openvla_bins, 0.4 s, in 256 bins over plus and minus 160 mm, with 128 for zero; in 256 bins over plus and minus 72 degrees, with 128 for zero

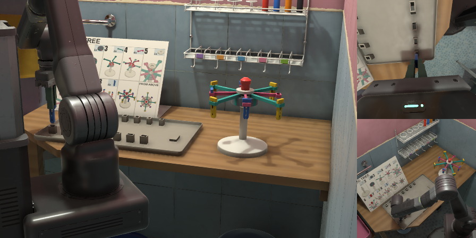R -417 -47 1752, -1 95 31, -27 30 -92, 7. Base. Camera 609, 1 -95 -31

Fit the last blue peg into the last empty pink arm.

176 73 101 128 139 131 0 128 128 128
